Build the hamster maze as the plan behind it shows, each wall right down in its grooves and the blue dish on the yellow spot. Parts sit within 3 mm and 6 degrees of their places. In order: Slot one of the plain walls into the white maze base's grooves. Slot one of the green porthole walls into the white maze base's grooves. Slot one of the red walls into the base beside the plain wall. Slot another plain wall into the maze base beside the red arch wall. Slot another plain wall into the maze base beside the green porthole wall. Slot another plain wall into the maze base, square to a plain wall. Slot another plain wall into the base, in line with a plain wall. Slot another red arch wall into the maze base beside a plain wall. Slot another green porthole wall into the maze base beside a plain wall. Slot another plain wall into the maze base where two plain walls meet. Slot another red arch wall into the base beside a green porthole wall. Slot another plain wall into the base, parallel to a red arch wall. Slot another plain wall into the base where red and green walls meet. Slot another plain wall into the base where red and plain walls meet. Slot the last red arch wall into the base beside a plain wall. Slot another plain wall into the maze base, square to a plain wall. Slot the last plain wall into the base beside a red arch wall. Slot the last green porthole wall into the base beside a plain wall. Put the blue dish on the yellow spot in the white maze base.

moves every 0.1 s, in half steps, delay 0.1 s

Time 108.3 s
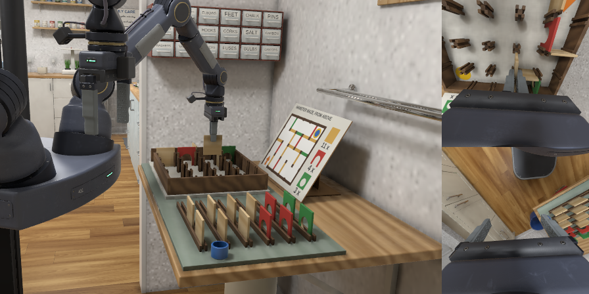C513 R452541444500600500522500598110e378456436 L497592649500600500473500596005e463480602

L498542499
L498548499
L498546499
L498540499
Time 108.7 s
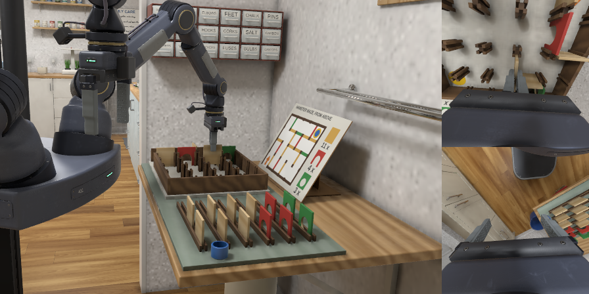C513 R452541444500600500522500598110e378456436 L497602649500600500473500596005e466486604

L498526499
L498512499500500500514
L498502499
hold
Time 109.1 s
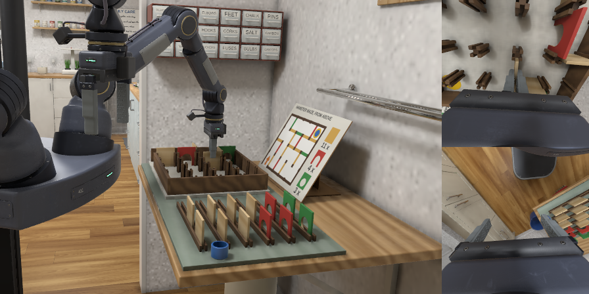C513 R452541444500600500522500598110e378456436 L497605649500600500473500596005e468488606

hold
hold
hold
hold
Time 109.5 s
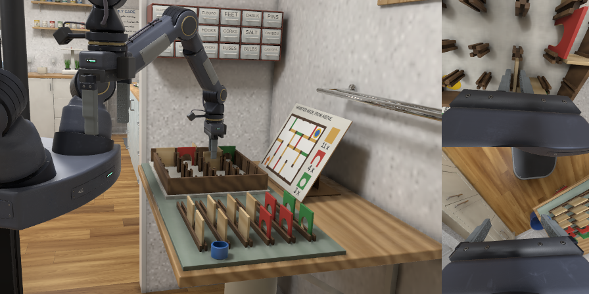C513 R452541444500600500522500598110e378456436 L497605649500600500473500596019e468488606

hold
L498498499500500500508
L498488499
L497472498
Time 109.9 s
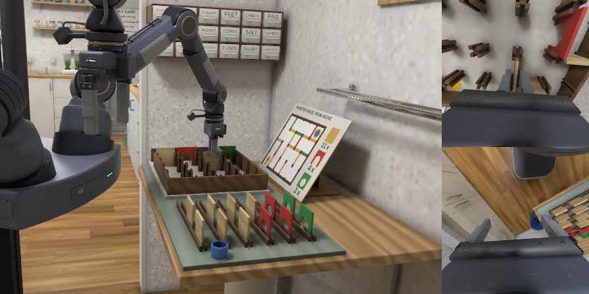C513 R452541444500600500522500598110e378456436 L497605649500600500473500596019e467488605

L497456494500506500500
L499448486500512500500
L505456461500520500500
L508470431500530500500
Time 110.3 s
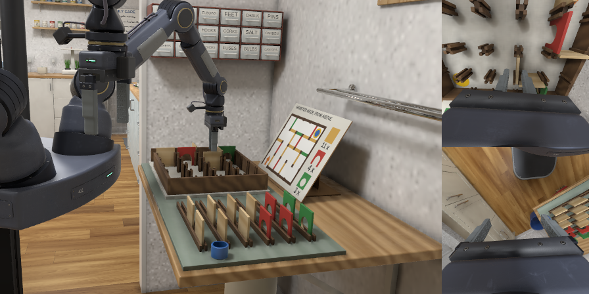C513 R452541444500600500522500598110e378456436 L497596645500600500481500598027e464481602

L511486407500534500500
L513494396500536500500
L513498396500536500500
L511498395500538500500
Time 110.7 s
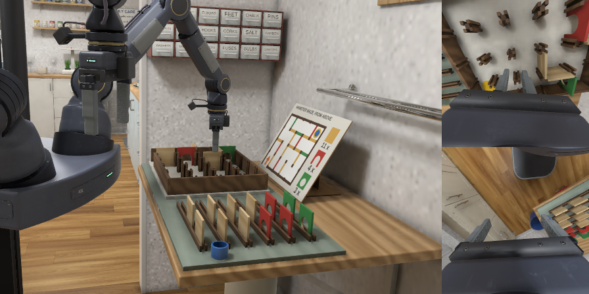C513 R452541443500600500522500598110e378456436 L500594625500600500507500600027e462474594

L511498395498538499500
L513498396498538499500
L514498394500538500500
L514498394500540500500
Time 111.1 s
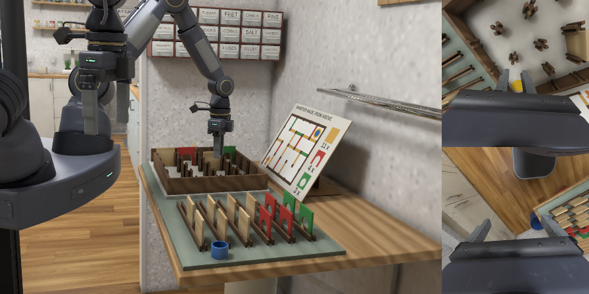C513 R452541444500600500522500598110e378456436 L503594602500600500535500594027e462470586

L511498395500540500500
L512498393500540500500
L513498396500538500500
L514500394498540499500
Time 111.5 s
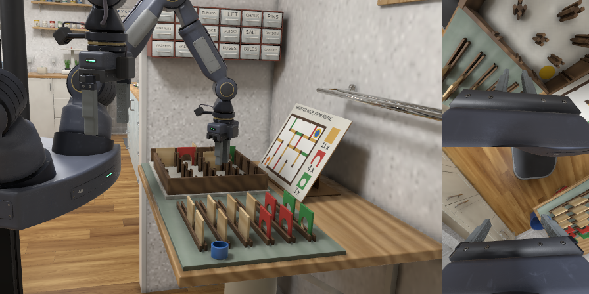C513 R452541443500600500522500598110e378456436 L505594580500600500561500580027e463469577

L512500398498538499500
L513498396500538500500
L512498393500538500500
L513498396500538500500
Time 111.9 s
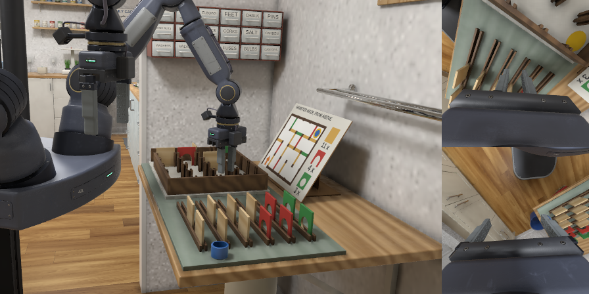C513 R452541443500600500522500598110e378456436 L508594555500600500582500557027e466470567

L513502399500536500500
L512510400500534500500
L510524413498534499500
L507538437498534499500
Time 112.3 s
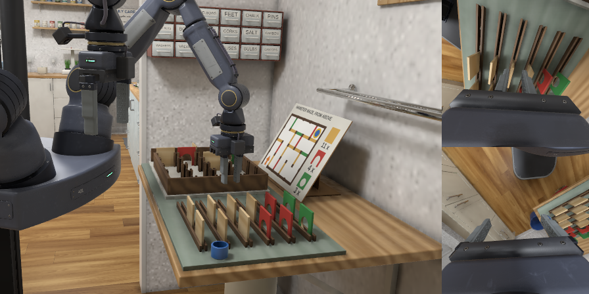C513 R452541443500600500522500598110e378456436 L511598536500600500594500534027e470474556

L504550465500524500500
L501554487
L498542499
L496526502
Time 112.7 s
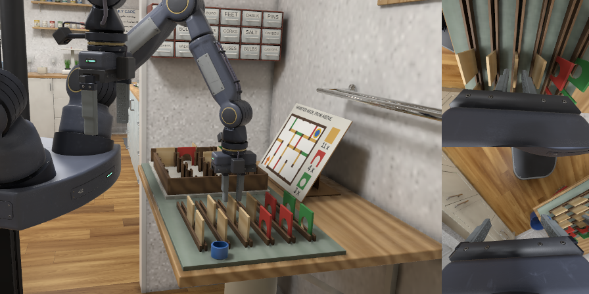C513 R452541443500600500522500598110e378456436 L511607532500600501596500527027e476481552

L499510502498500499500
L499502502
hold
hold
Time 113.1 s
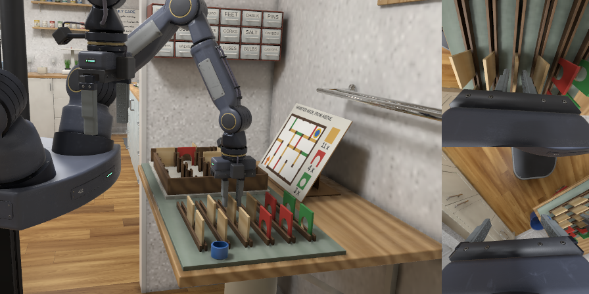C513 R452541443500600500522500598110e378456436 L511608532500600500596500526027e477482552

L497498501500500500473
hold
hold
hold
hold
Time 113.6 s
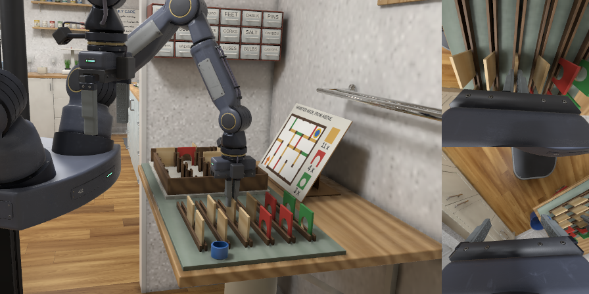C513 R452541443500600500522500598110e378456436 L511608532500600500596500526005e476482552

hold
L499494502
L499480502
L498460503500496500500
L497432505500488500500
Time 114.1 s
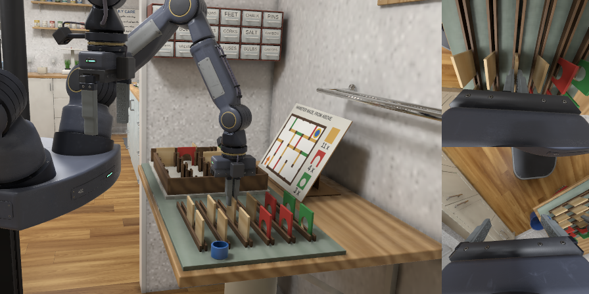C513 R452541443500600500522500598110e378456436 L511606533500600500596500527005e474479553

L494412515500480500500
L488406537500472500500
L478418561500468500500
L473442581499464502500
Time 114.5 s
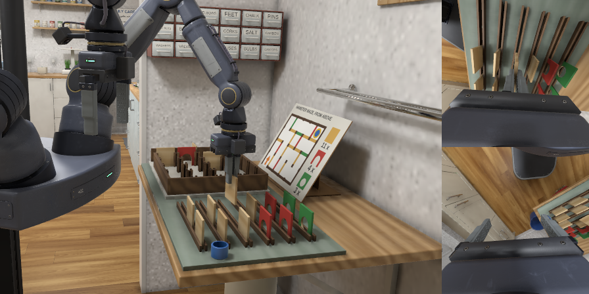C513 R452541443500600500522500598110e378456436 L510588538501600500591500542005e463467561

L469466596499464502500
L467484603500462500500
L466496605502462501500
L465500602502462501500
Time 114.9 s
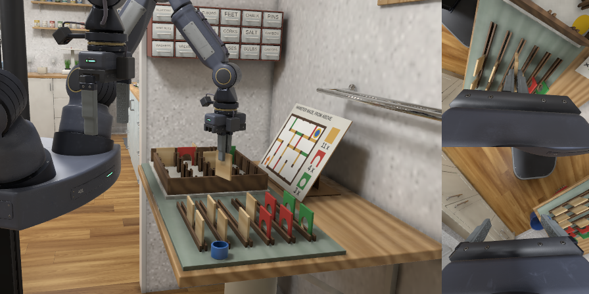C513 R452541443500600500522500598110e378456436 L503582558500600499576500565005e454462572

L466500601500462500500
L465498602500462500500
L465498602500462500500
L467500603502462501500
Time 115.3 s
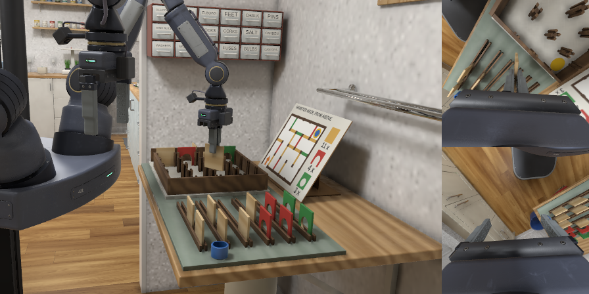C513 R452541443500600500522500598110e378456436 L497582580500600499555501583005e449461580

L467500603502460501500
L466498605500460500500
L464498604501460498500
L464498604501460498500
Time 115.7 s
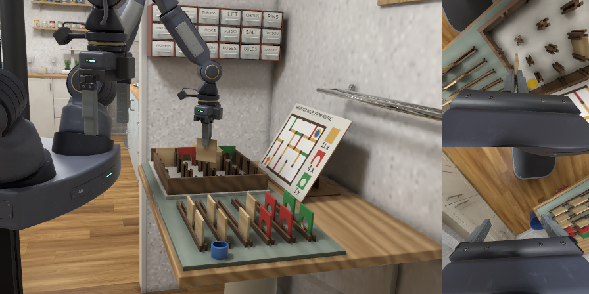C513 R452541443500600500522500598110e378456436 L490582602500600499529501596005e445461587

L465500602502462501500
L465500602502464501500
L464500604500464500500
L466500601500466500500
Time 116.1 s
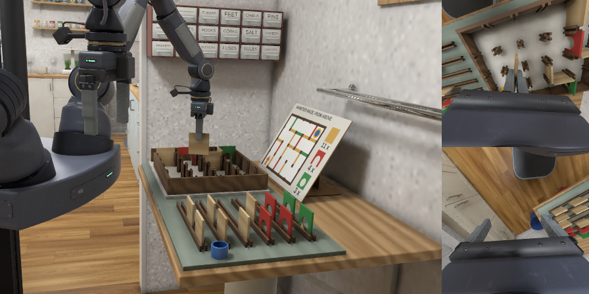C513 R452541443500600500522500598110e378456436 L483582623500600500502500600005e445463593

L466502596500466500500
L474504575500468500500
L480508553502472501500
L490512524502484501500
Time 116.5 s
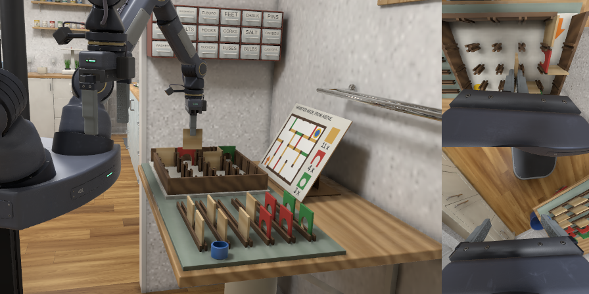C513 R452541444500600500522500598110e378456436 L478583642500600499478501597005e448467599

L496514507
L498510499
hold
hold
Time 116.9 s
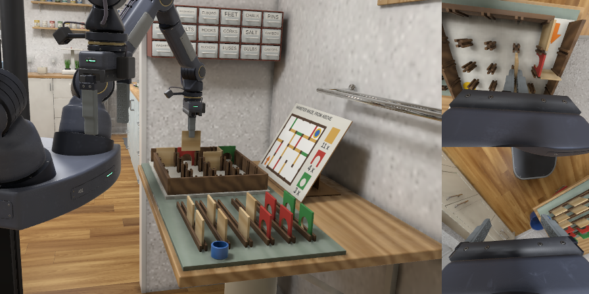C513 R452541444500600500522500598110e378456436 L477586644499600500473500596005e450469599

hold
L498500499
L500506500
L500514500
L500522500
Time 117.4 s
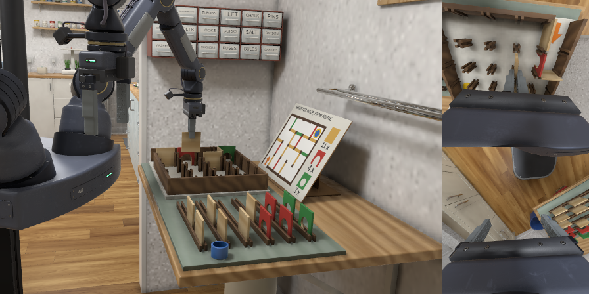C513 R452541444500600500522500598110e378456436 L477588644499600500473500596005e451470600

L498528499
L498534499
L498540499
L498546499
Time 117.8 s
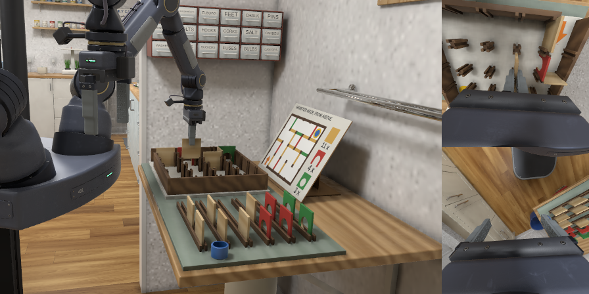C513 R452541444500600500522500598110e378456436 L477595644499600500473500596005e455474603

L498548499
L498542499
L498532499
L498518499
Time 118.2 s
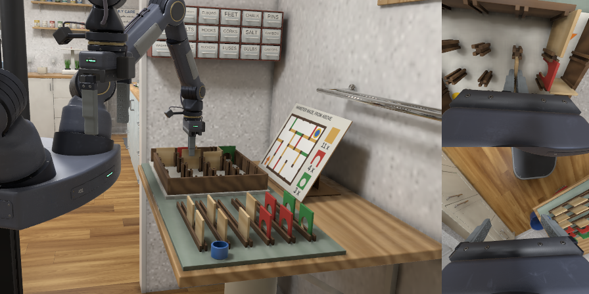C513 R452541444500600500522500598110e378456436 L477604644499600500473500596005e458479606

L498508499501500498514
hold
hold
hold
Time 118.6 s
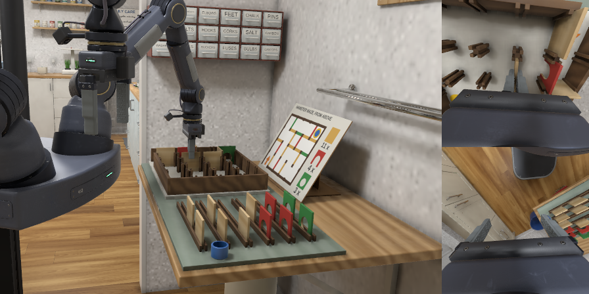C513 R452541444500600500522500598110e378456436 L477605644500600500473500596019e459480607

hold
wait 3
L498494499500500500508
L498480499
L499464497500502500500
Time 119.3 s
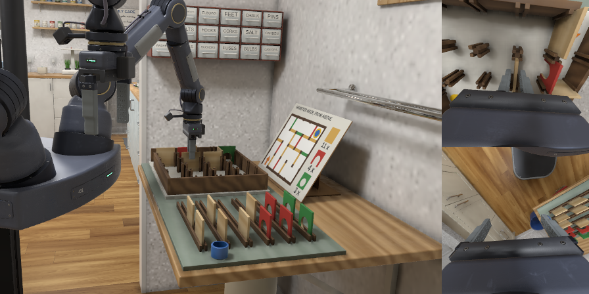C513 R452541444500600500522500598110e378456436 L477603644500600500473500596019e458479606

L502452492500508500500
L510452478500516500500
L526464452500526500500
L540480428500532500500
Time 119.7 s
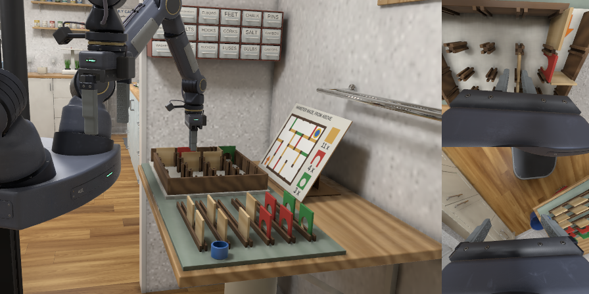C513 R452541444500600500522500598110e378456436 L480595639500600500484500599027e454473601

L552490412500536500500
L553496406500536500500
L554498404500538500500
L552498408500538500500
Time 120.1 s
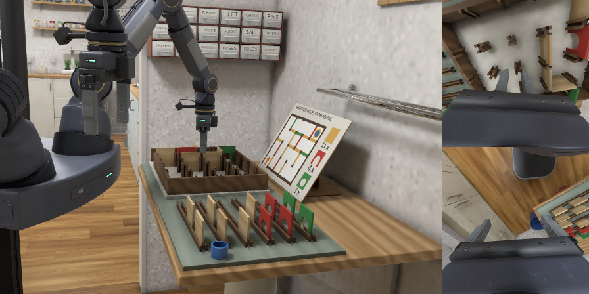C513 R452541443500600500522500598110e378456436 L491594620500600500510500599027e457470593

L556498405498538499500
L555498407498538499500
L554500404500540500500
L554498404500540500500
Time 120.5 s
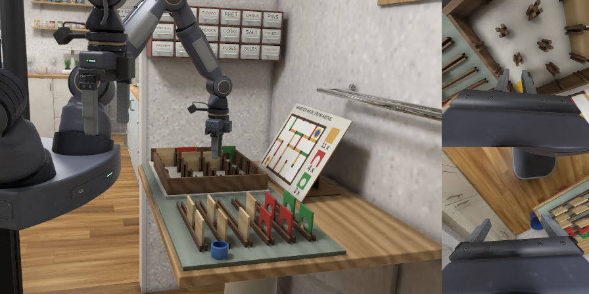C513 R452541443500600500522500598110e378456436 L503594600500600500538500592027e462470585

L554498409500540500500
L556498405498540499500
L555498407500540500500
L553498406500540500500
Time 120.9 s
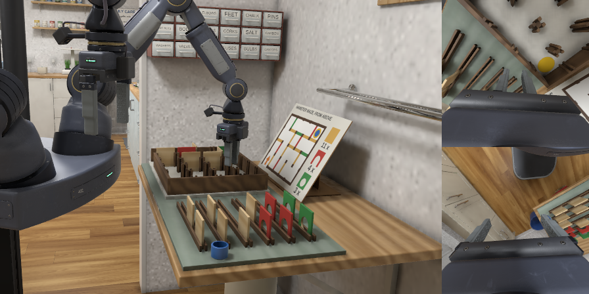C513 R452541443500600500522500598110e378456436 L515594580500600500563500578027e467473577

L556498405500540500500
L555500407498538499500
L555500407498538499500
L554500409498536499500
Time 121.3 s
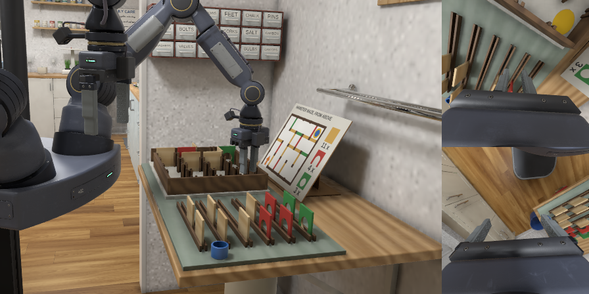C513 R452541443500600500522500598110e378456436 L528594558499600500584501554027e474478568

L555504407501536498500
L550516416501534498500
L538532432498534499500
L525546457498530499500
